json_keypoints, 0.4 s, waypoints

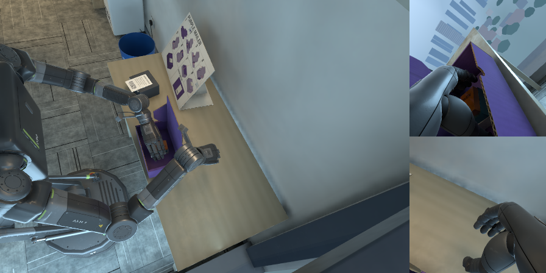R 595 -181 957, -2 28 -96, 100 1 -1, 50, tips 15 14 124, 21 79 126, 4 79 125, -13 80 122, -28 82 109. L 437 -25 809, 19 -25 -95, 7 97 -24, 96, tips 15 13 123, 21 -105 124, 3 -105 125, -13 -106 122, -28 -104 103. Base. Camera 316 -550 1862, 30 42 -86, 92 -37 14
{"right": {"points": [596.4, -215.5, 1072.4, 559.5, -181.8, 957.8, 629.8, -180.8, 957.0], "thumb": [15.0, 14.0, 124.5], "index": [21.1, 79.5, 125.5], "middle": [4.1, 79.2, 125.4], "ring": [-12.6, 79.8, 121.9], "little": [-27.7, 81.8, 109.0]}, "left": {"points": [413.9, 4.7, 922.4, 441.5, 31.0, 794.7, 433.0, -81.3, 822.4], "thumb": [15.5, 13.4, 122.6], "index": [21.0, -104.7, 124.5], "middle": [3.5, -105.1, 125.2], "ring": [-12.9, -105.7, 121.6], "little": [-27.9, -103.7, 102.6]}, "base": [0.0, 0.0, 0.000]}

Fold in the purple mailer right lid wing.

{"right": {"points": [595.4, -216.5, 1072.4, 558.3, -182.8, 957.8, 628.6, -181.8, 957.0], "index": [21.1, 79.0, 125.6], "middle": [4.1, 78.7, 125.4], "ring": [-12.6, 79.7, 121.9], "little": [-27.6, 81.5, 109.2]}, "left": {"points": [413.3, 5.8, 907.2, 440.9, 32.1, 779.5, 432.2, -80.2, 807.2], "thumb": [15.2, 11.1, 123.3], "index": [21.0, -104.9, 124.4], "middle": [3.5, -105.3, 125.2], "ring": [-12.8, -105.0, 122.1], "little": [-28.3, -103.6, 102.4]}, "base": [0.0, 0.1, 0.000]}
